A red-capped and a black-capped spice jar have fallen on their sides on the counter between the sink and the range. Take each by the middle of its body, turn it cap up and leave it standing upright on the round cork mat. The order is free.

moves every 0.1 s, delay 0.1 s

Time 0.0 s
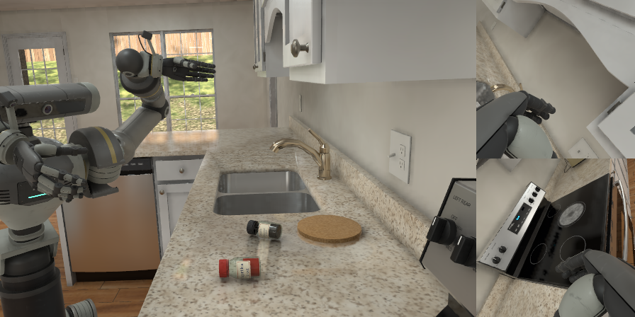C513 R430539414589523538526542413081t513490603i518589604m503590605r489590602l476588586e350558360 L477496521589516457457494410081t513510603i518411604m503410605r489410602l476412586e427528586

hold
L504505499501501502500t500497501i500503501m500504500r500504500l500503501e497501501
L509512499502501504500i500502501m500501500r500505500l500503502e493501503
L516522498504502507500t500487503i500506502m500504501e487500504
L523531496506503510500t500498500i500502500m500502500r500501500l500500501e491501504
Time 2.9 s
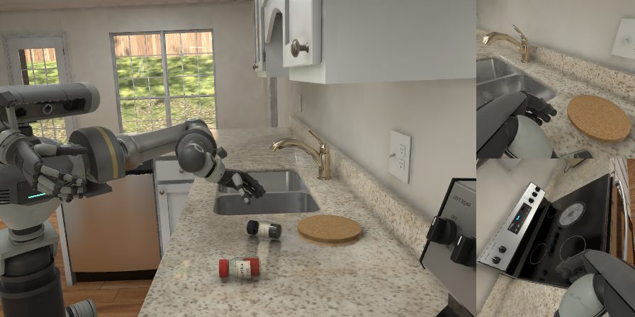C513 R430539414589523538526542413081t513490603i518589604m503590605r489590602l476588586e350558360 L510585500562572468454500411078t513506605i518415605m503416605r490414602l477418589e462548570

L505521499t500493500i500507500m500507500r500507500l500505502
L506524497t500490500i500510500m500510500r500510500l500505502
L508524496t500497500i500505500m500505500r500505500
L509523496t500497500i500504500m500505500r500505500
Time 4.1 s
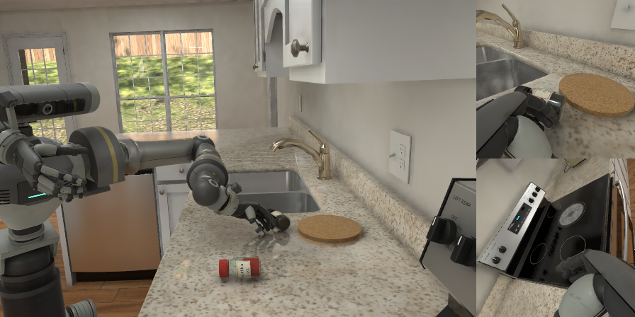C513 R430539414589523538526542413081t513490603i518589604m503590605r489590602l476588586e350558360 L518607496561572468454500411055t513495605i518427605m504427605r490426602l477425592e468562565

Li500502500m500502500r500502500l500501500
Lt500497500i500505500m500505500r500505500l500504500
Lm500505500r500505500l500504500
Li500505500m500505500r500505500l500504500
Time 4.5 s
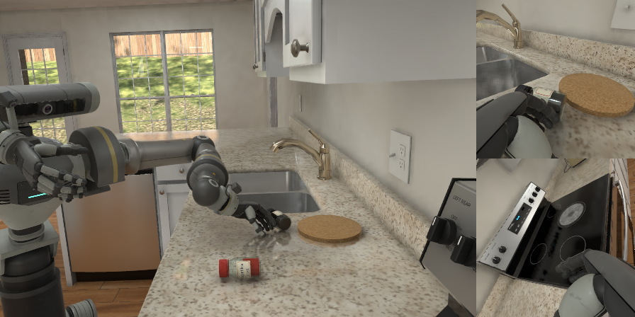C513 R430539414589523538526542413081t513490603i518589604m503590605r489590602l476588586e350558360 L518607496561572468454500411051t513493605i518430605m504430606r490429602l477428592e468562565

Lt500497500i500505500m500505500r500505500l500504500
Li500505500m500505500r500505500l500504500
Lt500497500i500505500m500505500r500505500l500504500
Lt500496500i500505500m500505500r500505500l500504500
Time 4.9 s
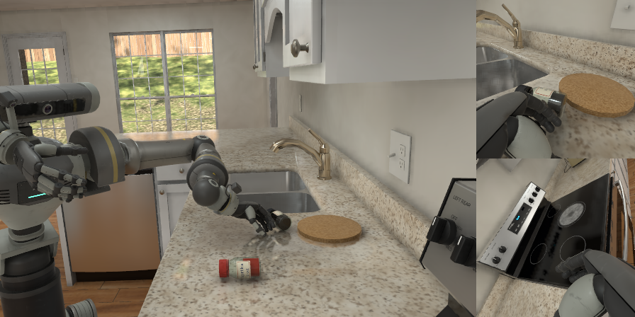C513 R430539414589523538526542413081t513490603i518589604m503590605r489590602l476588586e350558360 L518606496561572468454500411041t513490605i517437605m504436606r490436602l477434592e468562565

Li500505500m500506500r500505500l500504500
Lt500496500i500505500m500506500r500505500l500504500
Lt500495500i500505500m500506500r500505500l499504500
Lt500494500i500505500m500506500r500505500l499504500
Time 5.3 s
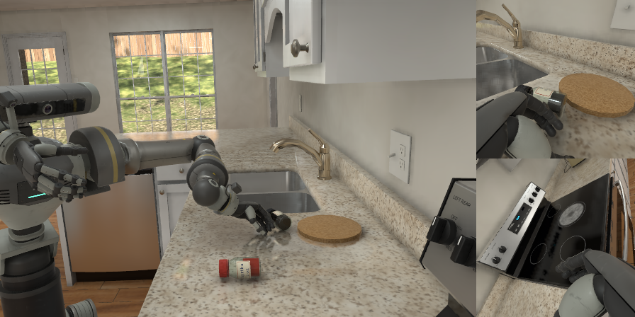C513 R430539414589523538526542413081t513490603i518589604m503590605r489590602l476588586e350558360 L518606496562572468454500411031t513486605i517442605m504443606r490441602l477438592e468562565

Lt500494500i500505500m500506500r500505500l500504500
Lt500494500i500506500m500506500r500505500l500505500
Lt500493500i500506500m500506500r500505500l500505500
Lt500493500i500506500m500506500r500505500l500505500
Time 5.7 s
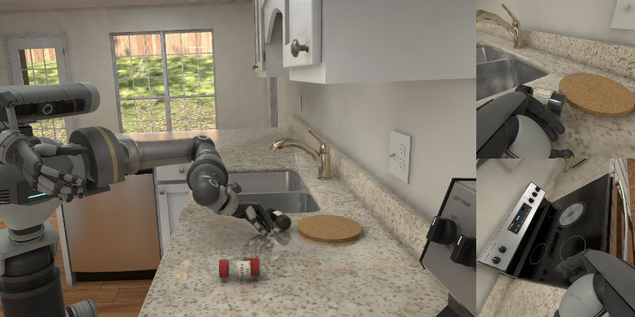C513 R430539414589523538526542413081t513490603i518589604m503590605r489590602l476588586e350558360 L518606496562572468454500411017t513479605i517449606m504450606r490447602l477443592e468562565

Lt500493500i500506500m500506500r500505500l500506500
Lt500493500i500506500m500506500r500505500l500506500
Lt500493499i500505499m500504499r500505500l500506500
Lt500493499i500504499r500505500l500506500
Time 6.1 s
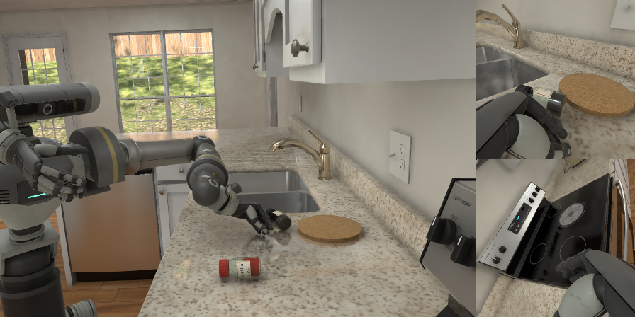C513 R430539414589523538526542413081t513490603i518589604m503590605r489590602l476588586e350558360 L518606496562572468454500411000t513470605i517456606m504458606r490454602l477451592e468562565

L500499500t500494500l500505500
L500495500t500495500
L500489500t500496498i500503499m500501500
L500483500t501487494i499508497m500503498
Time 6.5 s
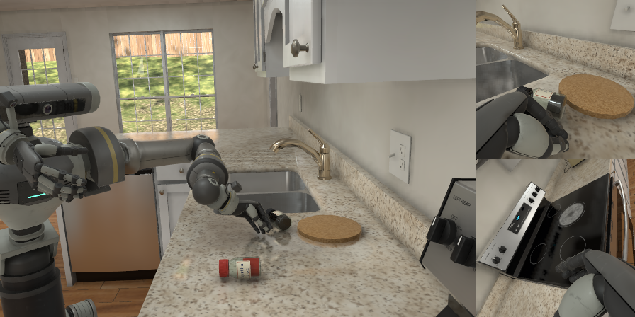C513 R430539414589523538526542413081t513490603i518589604m503590605r489590602l476588586e350558360 L518604496562572468454500411000t513466605i518457606m504458605r490458602l477456592e467561565

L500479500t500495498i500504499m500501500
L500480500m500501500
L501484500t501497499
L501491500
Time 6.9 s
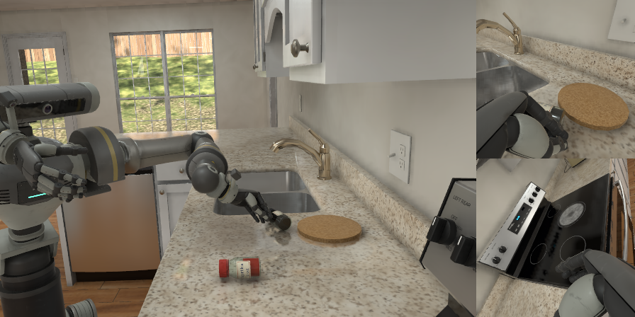C513 R430539414589523538526542413081t513490603i518589604m503590605r489590602l476588586e350558360 L518597496561572468454500411000t512465604i518457606m504459605r490458602l477456592e467559566

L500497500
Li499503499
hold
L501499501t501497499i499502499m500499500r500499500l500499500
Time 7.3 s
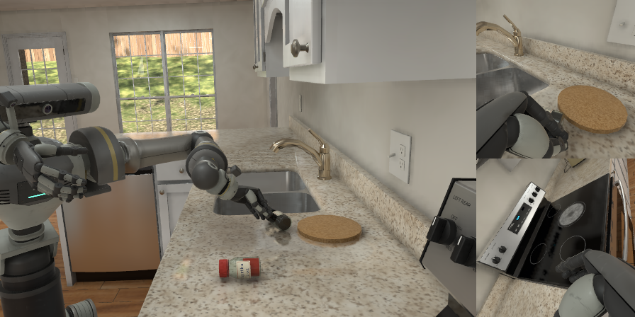C513 R430539414589523538526542413081t513490603i518589604m503590605r489590602l476588586e350558360 L518595496562572468454500411000t512465604i518458606m504459605r490458602l477456592e467558566

L505492504500503500500t500508502i500490502m499490502r499489502l497490502
L509485508499508499500t500527503i501473503m499474503r499471503l497474501
L512480515499512498500t500538500i502458500m500460500r499462500l499465497
L513479521499515498500t500532498i500466498r501471498
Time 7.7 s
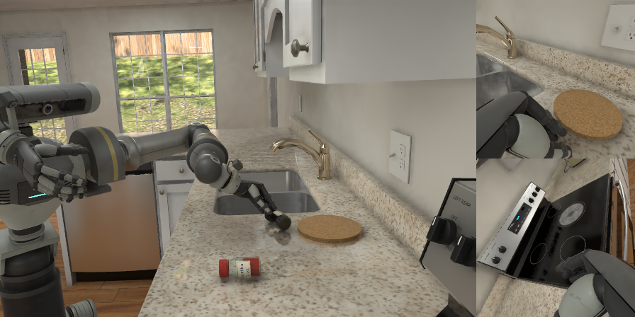C513 R430539414589523538526542413081t513490603i518589604m503590605r489590602l476588586e350558360 L521590500559571461445500416039t512488607i518437609m503435608r488432605l473432594e461545571

L512481526499517499500l502486495
L509485529499518500500i499490497m500493498r501493498l502493497
L504491532500518500500
L501497534500518500500
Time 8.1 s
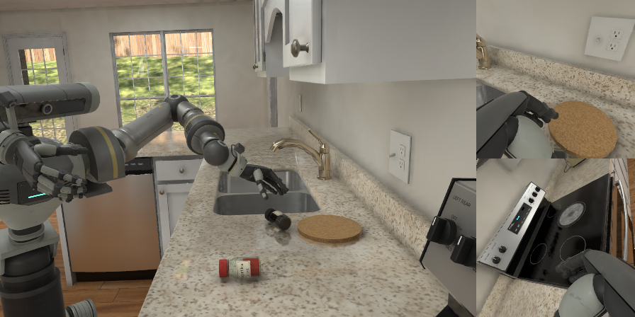C513 R430539414589523538526542413081t513490603i518589604m503590605r489590602l476588586e350558360 L525583512548570447426500433075t512505604i517420607m503416605r490416602l476417589e443524577

L497501533500517500500m500499500
L495504530500515501500
L494505523500511501500
L495504516500508500500
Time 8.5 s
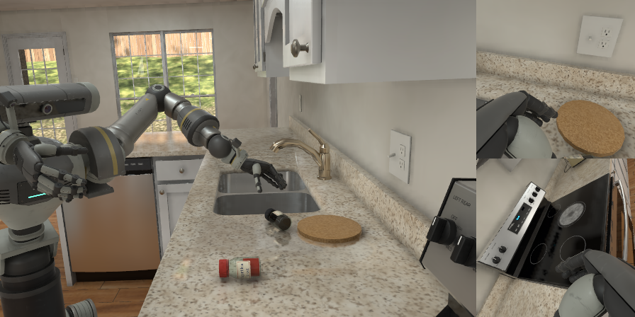C513 R430539414589523538526542413081t513490603i518589604m503590605r489590602l476588586e350558360 L523585524535571438413500451076t512506604i517419607m503415605r490415602l476416588e430519580

L497502508
hold
hold
hold
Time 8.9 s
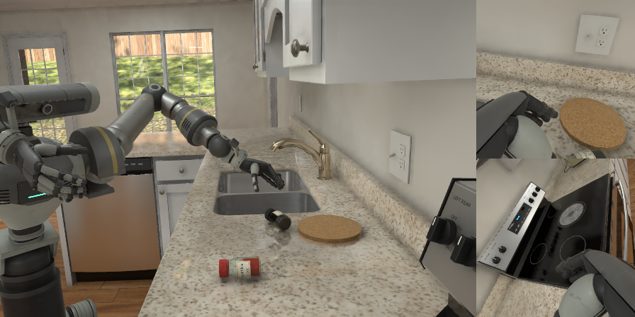C513 R430539414589523538526542413081t513490603i518589604m503590605r489590602l476588586e350558360 L522585526533570437411500454076t512506604i517419607m503415605r490415602l476416588e428519581

hold
hold
hold
L500501499
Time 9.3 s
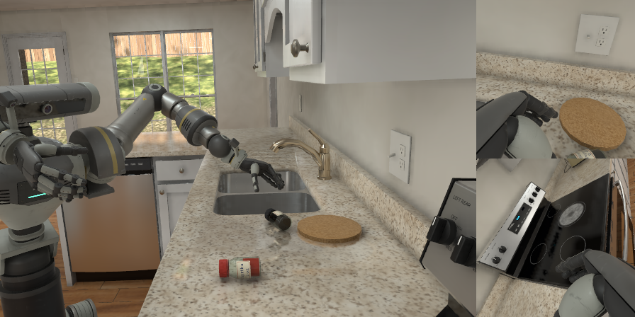C513 R430539414589523538526542413081t513490603i518589604m503590605r489590602l476588586e350558360 L522585526533570437411500454076t512506604i517419607m503415605r490415602l476416588e428519581

hold
hold
L501500500
L502505497500501500500
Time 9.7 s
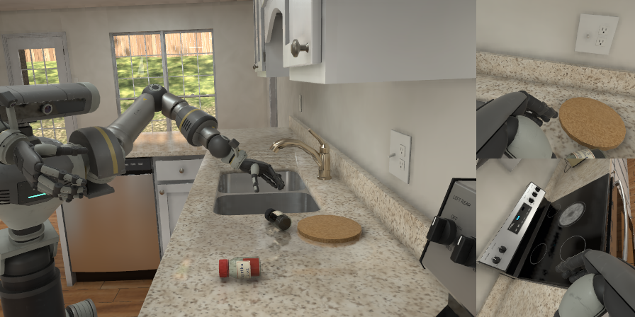C513 R430539414589523538526542413081t513490603i518589604m503590605r489590602l476588586e350558360 L522585526533570437411500454076t512506604i517419607m503415605r490415602l476416588e429519581

L503511493500502500500t500498500i500495499m500502500r500502500l500501501
L505516490500503501500t500494500i500499499m500506500r500506500l500504502
L506519488t500491500i500503499m500509500r500509500l500507503
L506521488501502500500t500495500i500507499m500505500r500505500l500508503
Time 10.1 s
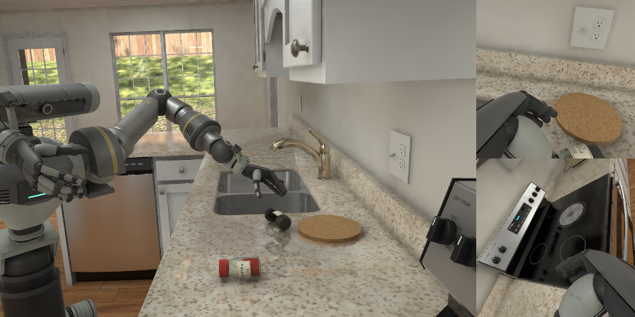C513 R430539414589523538526542413081t513490603i518589604m503590605r489590602l476588586e350558360 L524592522530571436410499457068t512500605i517419607m503421605r490421602l476419590e434525582

L505521488t500496500m500505500r500505500l500503501
L505521488500501500500t500499500i500500499m500501500l500502501
L506520488t500491500i500498500m500504500r500503500
L505518489t500499500i500501500m500501500
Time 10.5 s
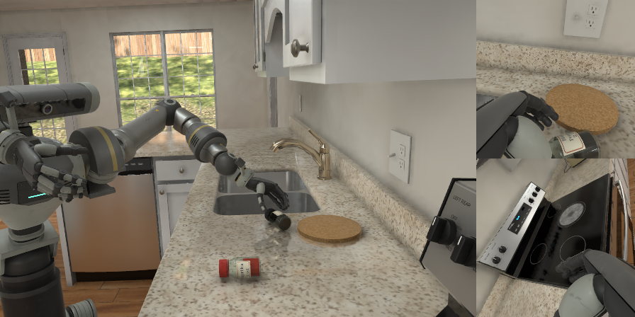C513 R430539414589523538526542413081t513490603i518589604m503590605r489590602l476588586e350558360 L526600517529571436409500458060t512497605i517424605m503424605r490425602l476423591e439532582

L504516491t500497500m500501500
L503512493t501488499i500509500m500504500
L502507496t500501500i500501500m500501500
L501504498t500503500i500501500
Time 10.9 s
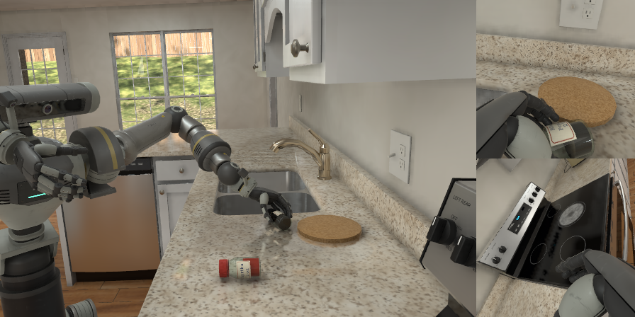C513 R430539414589523538526542413081t513490603i518589604m503590605r489590602l476588586e350558360 L527606514529571436409500458048t513488604i517428606m503427605r490426602l477424592e444538582

hold
hold
Lt500499500i500501500m500502500r500502500l500502500
Lt500496500i500504500m500505500r500505500l500505500
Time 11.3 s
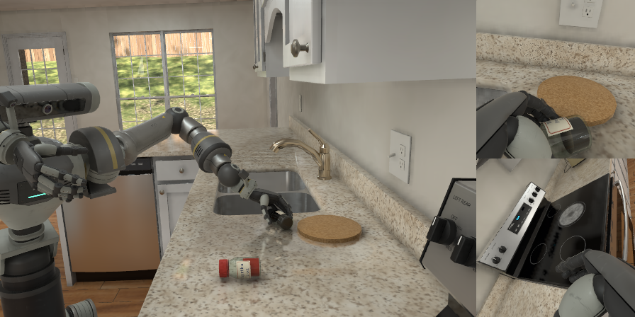C513 R430539414589523538526542413081t513490603i518589604m503590605r489590602l476588586e350558360 L528606513529571436409500458054t512494605i517427605m503427605r490426602l477425592e445539581

Lr500505500
Lt500496500i500504500m500505500r500505500l500504500
Lt500496500i500505500m500505500r500505500l500505500
Lt500496500i500505500m500505500r500505500l500505500
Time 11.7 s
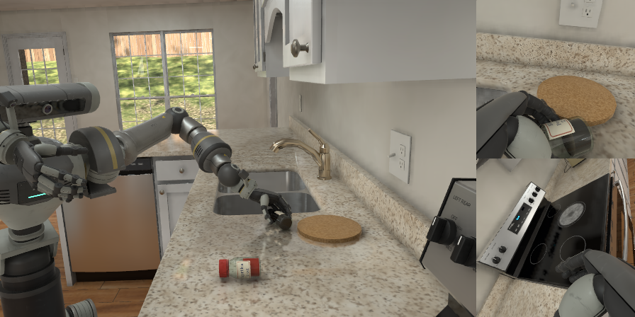C513 R430539414589523538526542413081t513490603i518589604m503590605r489590602l476588586e350558360 L528606513529571436409500458045t513490605i517431605m503432605r490432602l477430592e445539581

Lt500501500i500505500m500505500r500505500l500505500
Lt500495500i500502500m500501500r500504500l500504500
Lt501483497i500506499m500502499
Lt502472494i500511498m500504499
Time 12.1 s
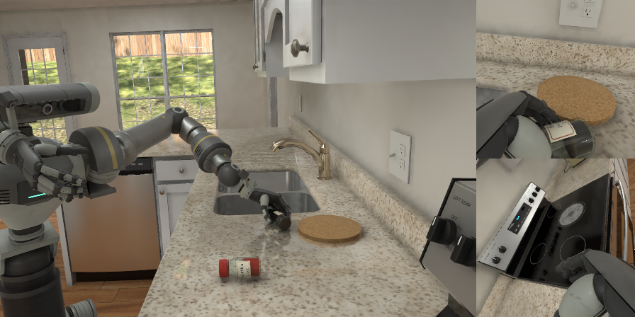C513 R430539414589523538526542413081t513490603i518589604m503590605r489590602l476588586e350558360 L528606513529571436409500458042t513490605i517434606m503435605r490437602l477436592e445539581

L500499500t502472493i500513497m500507498r500504499
L500495500t502473493i500517497m500510498l500501500
L500489500l500502500
L499483500
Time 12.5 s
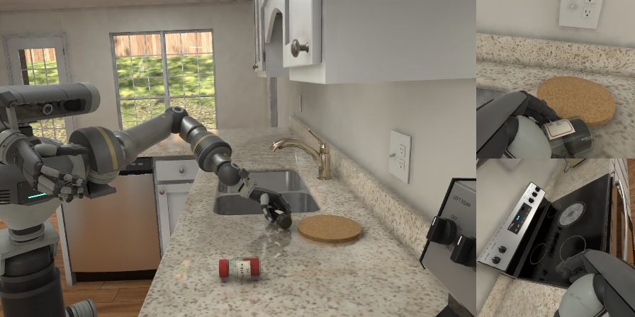C513 R430539414589523538526542413081t513490603i518589604m503590605r489590602l476588586e350558360 L528604513529571436409500458039t513487605i517434605m503435605r489438602l477438592e445538581

L500478500t501473493m501509498
L500479501
L500483501
L500490500
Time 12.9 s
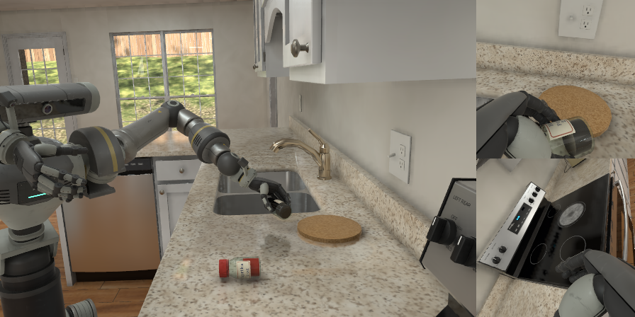C513 R430539414589523538526542413081t513490603i518589604m503590605r489590602l476588586e350558360 L528597514529571436409500458040t513487605i518434605m503435605r490438602l477439592e443533581

hold
hold
hold
hold
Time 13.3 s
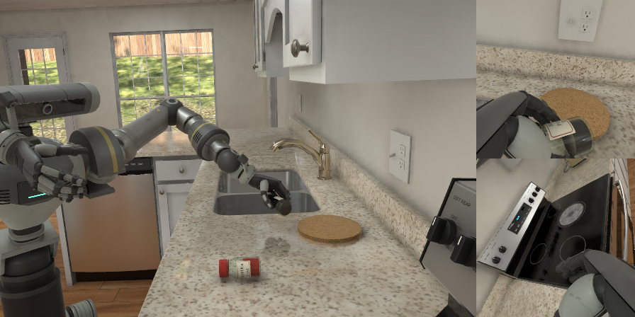C513 R430539414589523538526542413081t513490603i518589604m503590605r489590602l476588586e350558360 L528595514529571436409500458040t513487605i518434605m503435605r490438602l477439592e442531581

hold
L499499501
hold
hold
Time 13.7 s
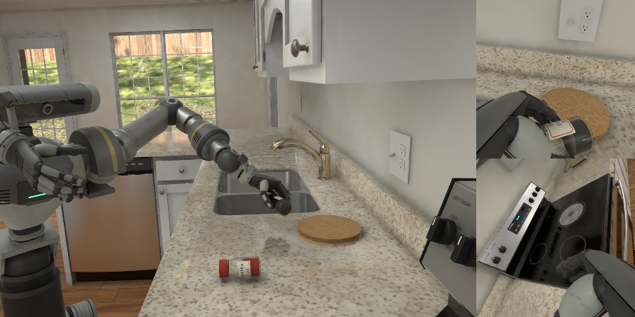C513 R430539414589523538526542413081t513490603i518589604m503590605r489590602l476588586e350558360 L527595514529571436409500458040t513487605i518434605m503435605r490438602l477439592e442531581

L500500500
hold
L501500500
L502499499502500497500
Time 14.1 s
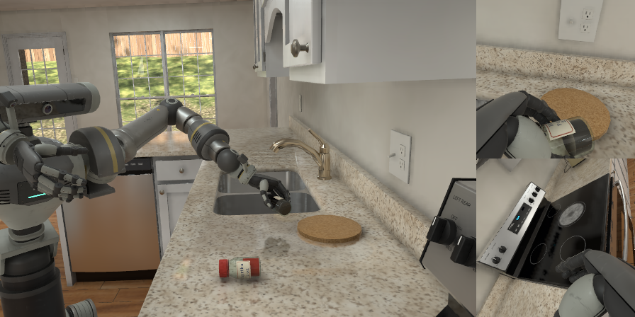C513 R430539414589523538526542413081t513490603i518589604m503590605r489590602l476588586e350558360 L527595514529571436409500458040t513487605i518434605m503435605r490438602l477439592e442531581

L504498497504501493500
L506497495506501490500
L509497494508501488500
L510497492510502486500
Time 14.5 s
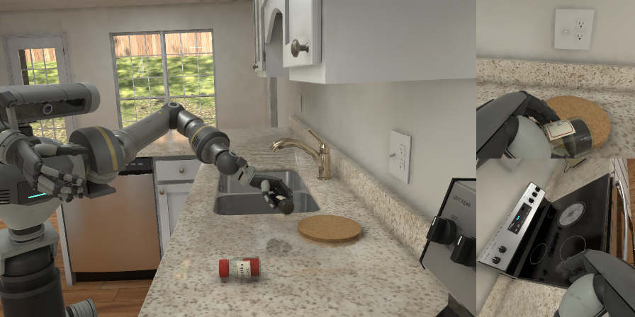C513 R430539414589523538526542413081t513490603i518589604m503590605r489590602l476588586e350558360 L530594512538572442410516460040t513487605i518434605m503435605r490438602l477439592e444536582

L511496492511502486500
L512496492512502487500
L512496492513502487500
L512497492514502488500
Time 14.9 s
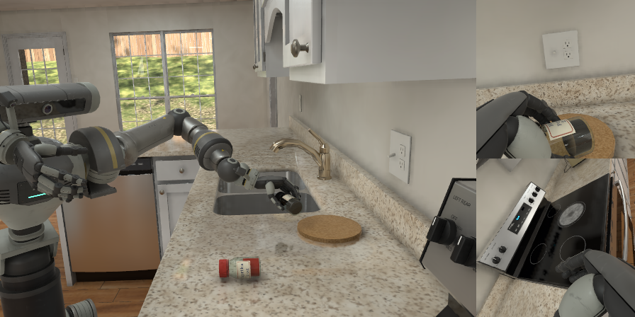C513 R430539414589523538526542413081t513490603i518589604m503590605r489590602l476588586e350558360 L535593509549572452413537467040t513487605i518434605m503435605r490438602l477439592e447540580

L513497491514503489500
L513497491514503490500
L513498492515502491500
L513498492516502492500
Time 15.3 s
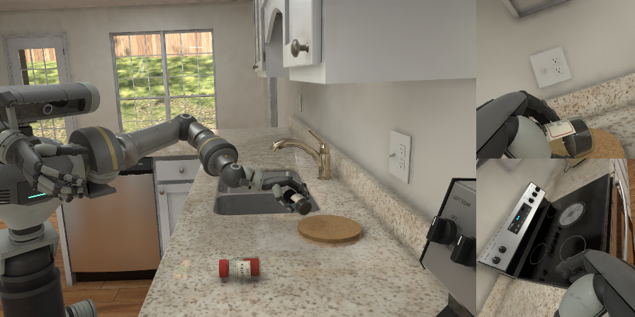C513 R430539414589523538526542413081t513490603i518589604m503590605r489590602l476588586e350558360 L542592506560573467421558482040t513487605i518435605m503435605r490438602l477439592e454546577

L513498492517503492500
L513499492517503493500
L513499492517503494500
L513498492517503495500
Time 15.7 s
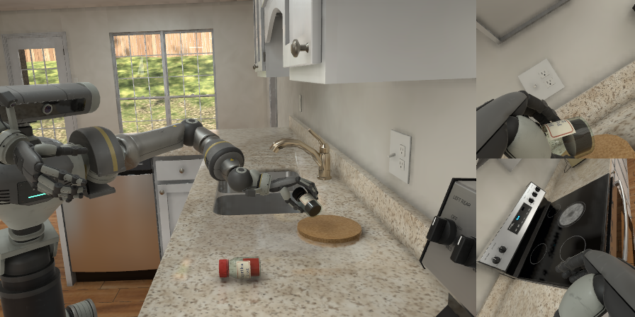C513 R430539414589523538526542413081t513490603i518589604m503590605r489590602l476588586e350558360 L548591503567572483427568502040t513487605i518435605m503435605r490438602l477439592e459550573

L512499492517503496500
L512500493517503497500
L512499493518503498500
L512499493518503499500
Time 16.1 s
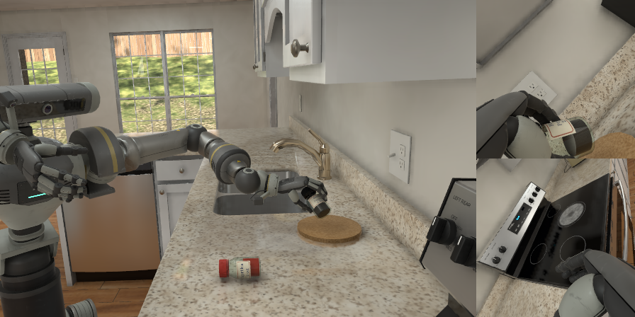C513 R430539414589523538526542413081t513490603i518589604m503590605r489590602l476588586e350558360 L553591501570572497430569521040t513487605i518435605m503435605r490438602l477439592e462553570

L512500493518503500500
L511500494518503501500
L511500495518503502500
L511501495518503502500
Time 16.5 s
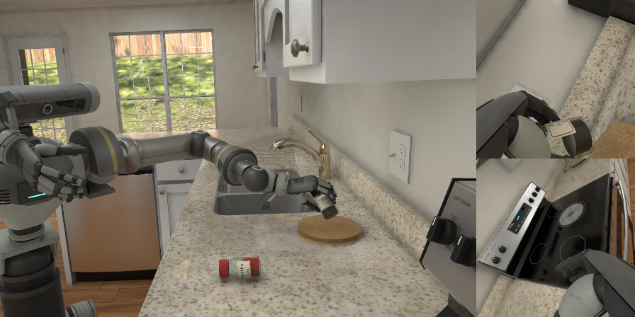C513 R430539414589523538526542413081t513490603i518589604m503590605r489590602l476588586e350558360 L558591498569571513431560541040t513487605i518435605m503435605r490438602l477439592e466558567

L510501495518504503500t500472493r501503500
L509501496518504505500
L509501497517504505500
L509502497517503505500
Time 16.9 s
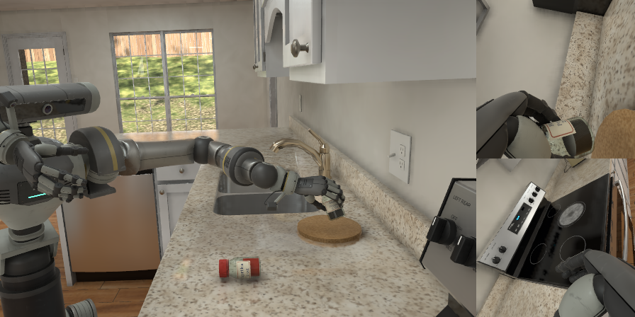C513 R430539414589523538526542413081t513490603i518589604m503590605r489590602l476588586e350558360 L562592497566569528431542559040t513487605i518435605m503435605r490438602l477439592e470562562

L509502498517503506500
L507502498516504508500
L506502499516504508500
L505502499515504508500
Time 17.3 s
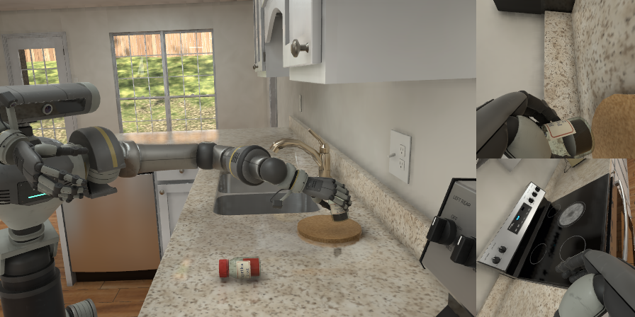C513 R430539414589523538526542413081t513490603i518589604m503590605r489590602l476588586e350558360 L566593496561568541431519570040t513487605i518435605m503435605r490438602l477439592e473566557

L504502499512504508500
L503502500509503507500
L501501501507502505500
hold
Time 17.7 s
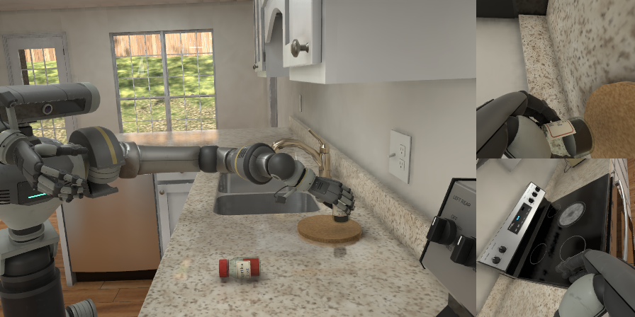C513 R430539414589523538526542413081t513490603i518589604m503590605r489590602l476588586e350558360 L567594497556566550434498575040t513487605i518435605m503435605r490438602l477439592e476568551

L500500500
hold
hold
L500504500500500501500
